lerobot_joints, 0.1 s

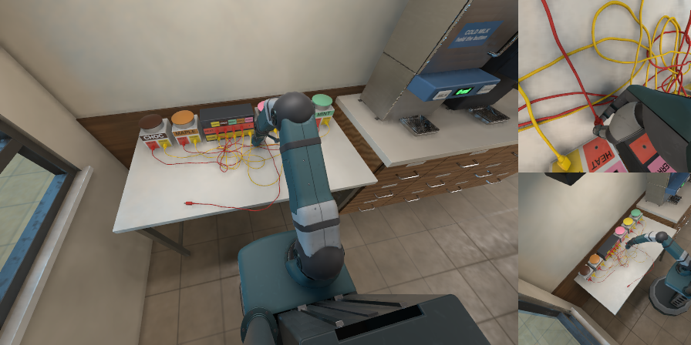R joints -2 47 92 9 -115, 717 -17 35, 65 -53 -54, 1 72 -69, 2, tips 15 35 124, 16 59 126, 6 45 62. Torso joints 612. Base. Head -12 55. Camera 10 158 733, 56 -12 -82, -21 -98 0
{"j1.pos": -1.7, "j2.pos": 47.0, "j3.pos": 92.4, "j4.pos": 8.7, "j5.pos": -115.1, "grip.pos": 2, "thumb_x.pos": 15.4, "thumb_y.pos": 34.9, "thumb_z.pos": 124.0, "index_x.pos": 15.6, "index_y.pos": 58.7, "index_z.pos": 126.1, "middle_x.pos": 6.5, "middle_y.pos": 44.9, "middle_z.pos": 61.9, "t1.pos": 611.7, "forward.pos": 0.0, "left.pos": 0.0, "turn_left.pos": 0.0, "pan.pos": -12.1, "tilt.pos": 54.9}

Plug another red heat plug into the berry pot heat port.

{"j1.pos": -0.5, "j2.pos": 49.9, "j3.pos": 87.3, "j4.pos": 9.6, "j5.pos": -114.2, "grip.pos": 1, "thumb_x.pos": 16.2, "thumb_y.pos": 45.9, "thumb_z.pos": 120.7, "index_x.pos": 17.5, "index_y.pos": 45.6, "index_z.pos": 121.8, "middle_x.pos": 6.4, "middle_y.pos": 44.9, "middle_z.pos": 61.8, "t1.pos": 611.7, "forward.pos": 0.2, "left.pos": 0.0, "turn_left.pos": 0.0, "pan.pos": -11.9, "tilt.pos": 54.9}
